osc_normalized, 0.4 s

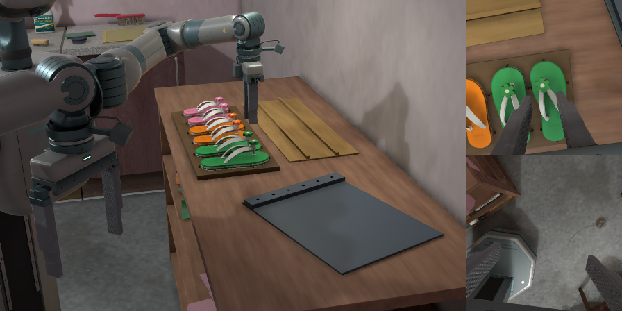R 474 -291 250, 0 0 -100, 0 -100 0, 128. L 281 605 149, 1 0 -100, 67 -74 0, 37. Base. Camera 1112 -924 753, -47 80 -38, 87 49 -3

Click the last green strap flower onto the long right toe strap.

[0.000, 0.000, 0.000, 0.000, 0.000, 0.000, -1.00, -0.043, -0.077, 0.104, 0.004, 0.008, 0.000, -0.16, 0.000, 0.000, 0.000]
